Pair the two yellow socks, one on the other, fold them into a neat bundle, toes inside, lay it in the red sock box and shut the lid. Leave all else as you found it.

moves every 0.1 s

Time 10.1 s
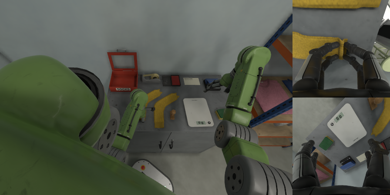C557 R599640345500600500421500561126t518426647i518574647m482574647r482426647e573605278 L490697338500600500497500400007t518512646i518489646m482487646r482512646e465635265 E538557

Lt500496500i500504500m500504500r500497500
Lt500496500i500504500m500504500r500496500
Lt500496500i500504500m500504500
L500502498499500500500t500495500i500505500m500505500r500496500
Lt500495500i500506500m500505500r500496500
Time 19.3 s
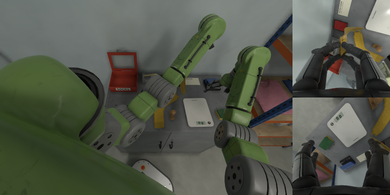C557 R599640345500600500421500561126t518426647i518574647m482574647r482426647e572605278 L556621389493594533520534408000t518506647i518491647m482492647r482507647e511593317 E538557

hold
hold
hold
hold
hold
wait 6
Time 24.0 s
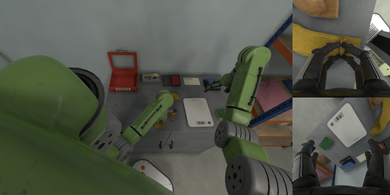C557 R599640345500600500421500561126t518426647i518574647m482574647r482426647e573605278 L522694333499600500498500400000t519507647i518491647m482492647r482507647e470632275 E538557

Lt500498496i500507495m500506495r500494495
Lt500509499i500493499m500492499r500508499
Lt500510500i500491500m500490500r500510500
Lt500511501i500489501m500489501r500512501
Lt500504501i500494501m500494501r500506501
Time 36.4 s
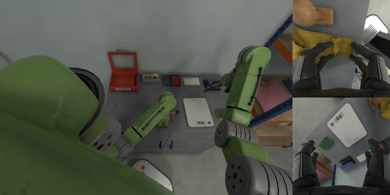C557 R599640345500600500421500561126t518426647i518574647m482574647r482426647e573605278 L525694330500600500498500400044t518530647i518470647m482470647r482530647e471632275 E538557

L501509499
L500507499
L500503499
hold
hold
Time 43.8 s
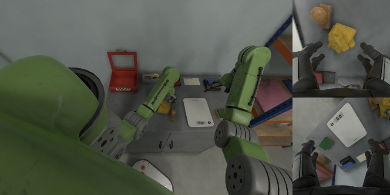C557 R599640345500600500421500561126t518426647i518574647m482574647r482426647e572605278 L530680361500600500400500498092t518554646i518446647m482446647r482554647e486629298 E538557

L497497497500532500500
L497497497500531500500
L497497498500531500500
L497497498500531500500
L498498498500530500500
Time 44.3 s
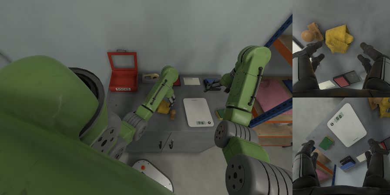C557 R599640345500600500421500561126t518426647i518574647m482574647r482426647e572605278 L529679360500600500416500554092t518554646i518446646m482446647r482554647e485631297 E538557

L498498498500526500500
L498498498500519500500
L499498498500511500500
L499499499500505500500
hold
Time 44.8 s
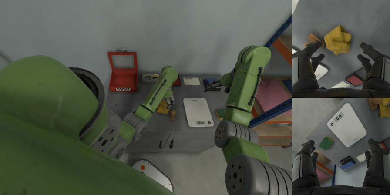C557 R599640345500600500421500561126t518426647i518574647m482574647r482426647e572605278 L528678360500600500433500574092t518554646i518446646m482446647r482554647e485631297 E538557

L500499499
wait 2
L499499499500495501500
L499498500500490501500
L498498500500483500500
L498498501501476500500t500501501i500499500m500499500r500501500e501501502
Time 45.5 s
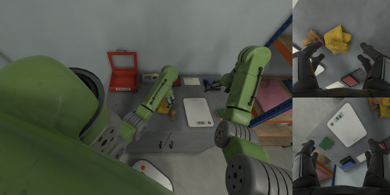C557 R599640345500600500421500561126t518426647i518574647m482574647r482426647e572605278 L528678360500600500422500563092t518554646i518446646m482446647r482554647e485630298 E538557

L499499500501472500500t500507501i500493500m500493500r500507500
L500500499500471500500t500509500i500491500m500491500r500509500
L502502497500471500500
L505504495500472500500
L506508494500473500500
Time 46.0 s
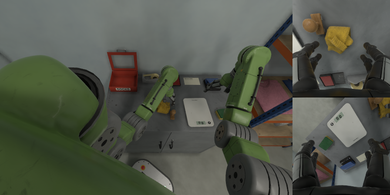C557 R599640345500600500421500561126t518426647i518574647m482574647r482426647e572605278 L529679360500600500401500514109t518563646i518437647m482438647r482562647e485630297 E538557

L505512495500475500500
L504519496500482500500
L503524498500489500500
L501525499501495500500
L500523499
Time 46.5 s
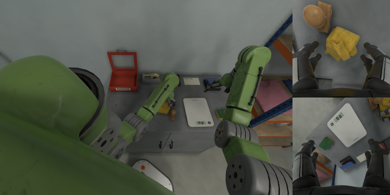C557 R599640345500600500421500561126t518426647i518574647m482574647r482426647e572605278 L531690359499600499401499484110t518563646i518437647m482437647r482563647e486632296 E538557

L500518499
L499514499500500499500t500494500i500503500m500502500r500498500
L499508498t500489500i500509500m500508500r500493500
Lt500487500i500512500m500512500r500489500
Li500512500m500512500r500489500
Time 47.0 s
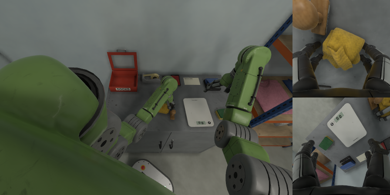C557 R599640345500600500421500561126t518426647i518574647m482574647r482426647e572605278 L531697359500600499401500484092t518553646i518445647m482444647r482557647e485633296 E538557

Lt500495500i500512500m500512500r500489500
Lt500497500i500512500m500512500r500489500
Lt500496500i500512500m500512500r500489500
Lt500494500i500512500m500512500r500488500
Lt500492500i500512500m500512500r500488500
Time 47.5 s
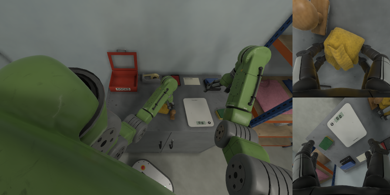C557 R599640345500600500421500561126t518426647i518574647m482574647r482426647e572605278 L531696359500600500401500484067t518545646i518462647m482462647r482540647e485633296 E538557

Lt500492500i500512500m500512500r500488500
Lt500489500i500511500m500512500r500488500
Lt500488500i500505500m500505500r500493500
Lt500488500i500505500m500505500r500494500
Lt500498500m500503499r500497499
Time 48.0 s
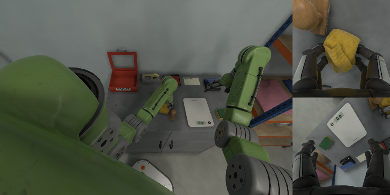C557 R599640345500600500421500561126t518426647i518574647m482574647r482426647e572605278 L531696359500600500401500484039t518529647i518475647m482474647r482527647e485633296 E538557

Lt500492498i500517495m500518495r500483495
Lt500483495i500529489m500530489r500470489
Lt500478492i500532485m500533485r500467485
Lt500485495i500520491m500523490r500477490
Lt500494499i500508499m500516495r500483495
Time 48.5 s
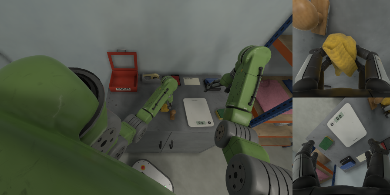C557 R599640345500600500421500561126t518426647i518574647m482574647r482426647e572605278 L531696359500600500401500484005t518516643i518495640m482489643r482515644e485633296 E538557

Lt500498501i500503501m500510498r500488498
Lt500500501i500501501m500508499r500490498
Lt500500501i500500501m500506499r500492498
Lt500501500i500499501m500505499r500493498
Lt500501500i500498501m500505499r500494499
Lt500501500i500498501m500504499r500495499
Li500498501m500503499r500496499
Lt500501501i500498501m500503500r500496499
hold
Lt500501501m500503500
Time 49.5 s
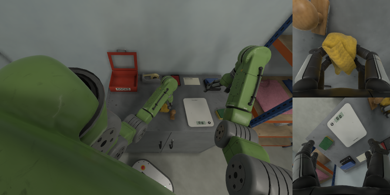C557 R599640345500600500421500561126t518426647i518574647m482574647r482426647e572605278 L531696359500600500401500484016t518521646i518489646m482486647r482517647e485633296 E538557

Lm500503499r500496499
L500497499i500499501
L500489499
L500476499r500496499
L500461500
L496453502500501500500
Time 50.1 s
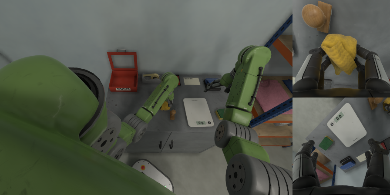C557 R599640345500600500421500561126t518426647i518574647m482574647r482426647e572605278 L531687359500600500401500484018t518521647i518487647m482486647r482517647e485631296 E538557

L488452507500502500500
L478460514500502501500e499490512
L467475522500502501500
L459488527500502500500
L456496529500502500500
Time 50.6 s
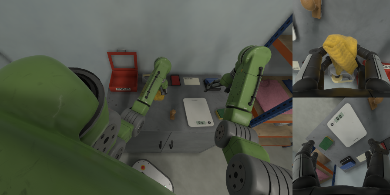C557 R599640345500600500421500561126t518426647i518574647m482574647r482426647e572605278 L517670368500600500401500488018t518521647i518487647m482486647r482517647e482627301 E537557

L455499528500502501500
L455499528500502501500
L456498528500502500500
L456499527501502500500
L456499528501502501500
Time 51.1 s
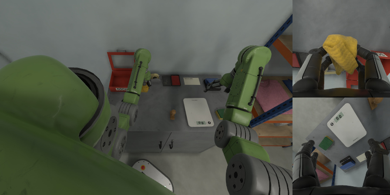C557 R599640345500600500421500561126t518426647i518574647m482574647r482426647e573605278 L493670384501600499400501492018t518521647i518487647m482486647r482517647e476625311 E538557

L456499528501502501500
L457499528501502501500
L457499527501502501500
L457498527501502500500
L458498527501502500500
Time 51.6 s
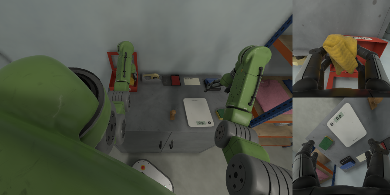C557 R599640345500600500421500561126t518426647i518574647m482574647r482426647e573605278 L469670400501600499400501496018t518521647i518487647m482486647r482517647e468620324 E538557

L463498523502502501500
L473498516
L485498509501501501500
hold
L500498499
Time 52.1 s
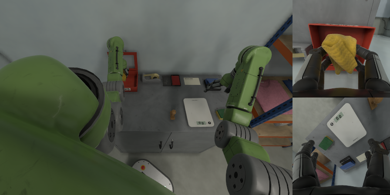C557 R600640345500600500421500561126t518426647i518574647m482574647r482426647e573605277 L456670408500600499400500498018t518521647i518487647m482486647r482517647e463614331 E538557

hold
hold
hold
L500504501
L500510505501501500500
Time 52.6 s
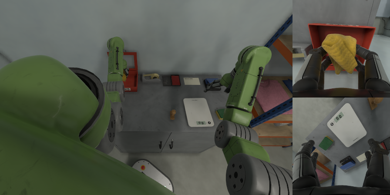C557 R599640345500600500421500561126t518426647i518574647m482574647r482426647e573605278 L456671409500600500400500498018t518521647i518487647m482486647r482517647e463614332 E538557

L500518509
L500525510501502500500
L501528507
L501527503
L500526500501500500500
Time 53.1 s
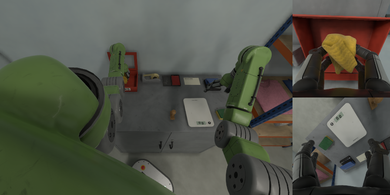C557 R599640345500600500421500561126t518426647i518574647m482574647r482426647e573605277 L456685413500600500400500501018t518521647i518487647m482486647r482517647e462612336 E538557

L500525498
L500520498
L500514498m500502500r500497500
L500506498t500508501i500490502m500492501r500507501
Lt500523501i500471502m500473501r500525501
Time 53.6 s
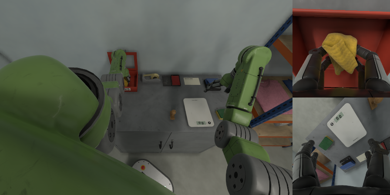C557 R600640345500600500421500561126t518426647i518574647m482574647r482426647e573605277 L456695414500600500400500501021t518523647i518486647m482484647r482518648e462610339 E538557

L501500497500500500500t500532500i500460500m500462500r500536500
Lt500526499i500466498m500467498r500531498
Lr500519498
hold
hold
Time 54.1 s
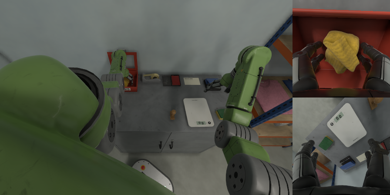C557 R599640345500600500421500561126t518426647i518574647m482574647r482426647e573605277 L456695414500600500400500501094t518555647i518445647m482445647r482555647e462610339 E538557

Li500499500m500499500
hold
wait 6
L500497497
L500496497
hold
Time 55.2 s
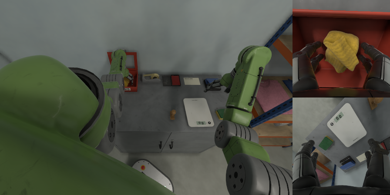C557 R599640345500600500421500561126t518426647i518574647m482574647r482426647e573605277 L456695414500600500400500501096t518556647i518444647m482444646r482556647e462611339 E538557

hold
hold
L501490497
L501479495t500497500i500503500m500503500r500498500
L500464493t500491500i500508500m500509500r500492500
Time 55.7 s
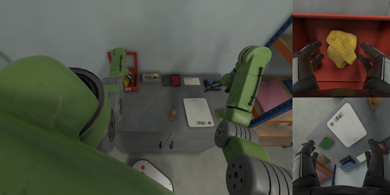C557 R600640345500600500421500561126t518426647i518574647m482574647r482426647e573605277 L457689413500600501400500501093t518554647i518445647m482445646r482555647e462613336 E538557

L500453491500498499500t500488500i500512500m500512500r500489500
L500449489500490497500i500512500m500512500r500489500e498501492
L499452488499480494500t500495500i500512500m500512500r500488500e495498495
L499459490500473492500t500497500i500512500m500512500r500488500e493497496
L499465493501470491500t500496500i500512500m500512500r500488500
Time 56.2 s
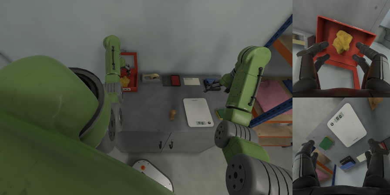C557 R599640345500600500421500561126t518426647i518574647m482574647r482426647e573605278 L457665409508600504405509469063t518542647i518463647m482464646r482537647e461616330 E537557

L499468494502469491500t500494500i500512500m500512500r500488500
L499469495504469490500t500490500i500506500m500505500r500490500
L500470498506470490500t500488500i500505500m500505500r500494500
L500470501508470490500t500488500i500504500m500504500r500496500
L500472506511471490500t500495499i500511498m500511498r500490498
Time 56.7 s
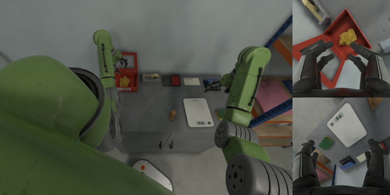C557 R600640345500600500421500561126t518426647i518574647m482574647r482426647e573605278 L457649409519595524440530426037t518527647i518474647m482474646r482526647e458616323 E538557

L500474510513472491500t500498500i500502500m500502500r500499500
L500476514515473491500t500498500
L501477517517474492500t500498500
L501478519518474495500
L502480520519476497500
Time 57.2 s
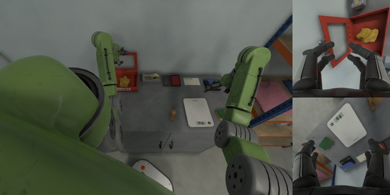C557 R600640345500600500421500561126t518426647i518574647m482574647r482426647e573605278 L457636420510580559486559421034t518525646i518475647m482475646r482525647e460621316 E538557

L502485523518481498500
L502493526516487499500
L501499524513493500500
L500503519509498500500
L500503510505500500500
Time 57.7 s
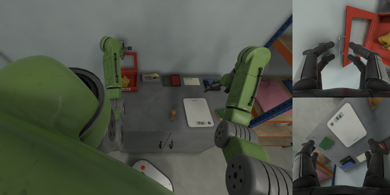C557 R599640345500600500421500561126t518426647i518574647m482574647r482426647e573605277 L457634433501565576500576435034t518525646i518475647m482475646r482525647e463625315 E537557

hold
hold
hold
hold
hold
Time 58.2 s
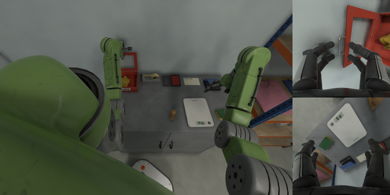C557 R599640345500600500421500561126t518426647i518574647m482574647r482426647e573605278 L457634433501564577500577436034t518525646i518475647m482475646r482525647e463625315 E538557

L500500499
L500500500
hold
L501499498
hold
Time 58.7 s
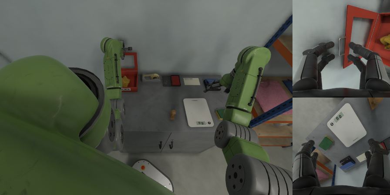C557 R599640345500600500421500561126t518426647i518574647m482574647r482426647e573605277 L457635433501564577500577436034t518525646i518475647m482475646r482525647e463625314 E538557

hold
L500504501
L499511504
L499515503
L500515498
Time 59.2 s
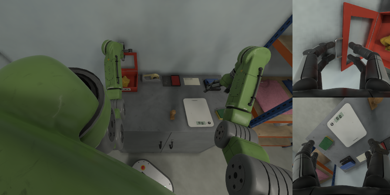C557 R599640345500600500421500561126t518426647i518574647m482574647r482426647e573605278 L457640435501564577500577436033t518525646i518476646m482476646r482525647e463626315 E538557

L500513488
L500512479500501501500
L500512470
L500514464i500506499m500507499
L500521459i500509499m500510499
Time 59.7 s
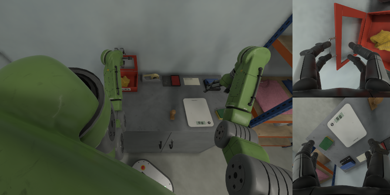C557 R599640345500600500421500561126t518426647i518574647m482574647r482426647e573605279 L456643422501562579499579438042t518525646i518467648m482466648r482525647e464632304 E538557

L500530457i500512498m500513498
L500540459495500500500i500514498m500515498
L500548464492500500500i500517497m500518497
L499550473491500500500i500516498m500517498
L499549478491500500500i500509499m500510499
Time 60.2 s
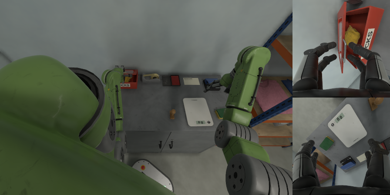C557 R600640346500600500421500561126t518426647i518574647m482574647r482426647e573605279 L456661402500567575499575433028t518525647i518481645m482482645r482525647e466638283 E537557

L499537483i500499501m500499501
L499530481497500500500i500494502m500493502
L499522483i500492502m500492502
L500518486m500494501
L500514491
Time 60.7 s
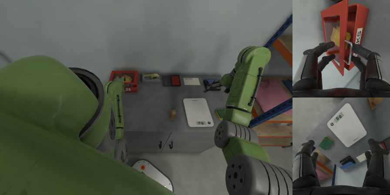C557 R599640345500600500421500561126t518426647i518574647m482574647r482426647e573605278 L456676394500569572499572431034t518525646i518476647m482476647r482525647e468640273 E538557

L500514495i500499500
L500511498
L500508498
L500506498
L500505497
